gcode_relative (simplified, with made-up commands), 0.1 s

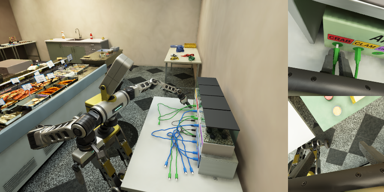R 350 -460 361, 0 0 -100, 0 -100 0, 110. L 429 739 48, 64 20 -75, 30 -95 0, 14. Base. Camera 762 -749 911, -45 77 -45, 87 50 -2

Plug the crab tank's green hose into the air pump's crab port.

T2 G91 G1 X5.6 Y1.6 Z0.4 A0.4 B-0.9 C0.0 S0.4
